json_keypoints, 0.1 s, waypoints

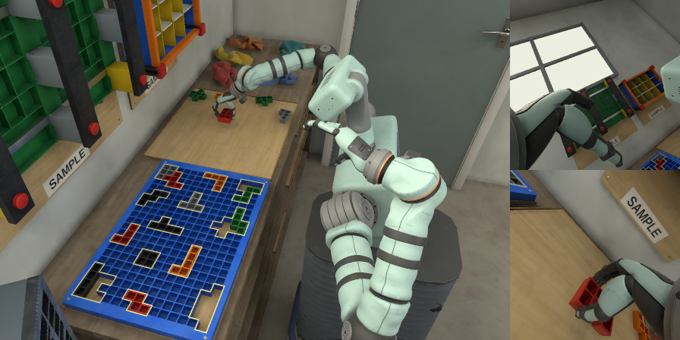R 625 -352 79, 0 0 -100, 100 -1 0, 45, tips 13 9 105, 17 66 105, 3 67 105. L 197 265 475, 65 -48 -58, -63 7 -77, 81, tips 13 10 103, 18 -89 104, 3 -90 105. Base. Camera 166 924 954, 19 -74 -65, -96 -26 2
{"right": {"points": [624.3, -352.2, 198.8, 592.0, -352.0, 78.7, 657.3, -352.6, 78.9], "thumb": [12.6, 8.5, 104.5], "index": [17.4, 66.2, 105.3], "middle": [3.3, 66.5, 105.4]}, "left": {"points": [118.0, 322.9, 544.2, 164.9, 268.4, 435.7, 228.3, 261.1, 513.5], "thumb": [12.7, 10.3, 103.3], "index": [17.8, -89.0, 104.3], "middle": [3.4, -89.5, 105.2]}, "base": [0.0, 0.0, 0.000]}

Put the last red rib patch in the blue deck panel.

{"right": {"points": [618.1, -274.7, 199.3, 592.4, -274.5, 79.2, 644.0, -274.9, 79.3], "thumb": [13.5, 26.2, 102.4], "index": [17.8, 55.2, 104.2], "middle": [3.4, 59.5, 104.1]}, "left": {"points": [118.1, 322.9, 544.3, 165.0, 268.4, 435.8, 228.4, 261.0, 513.6]}, "base": [-0.1, 0.1, 0.000]}
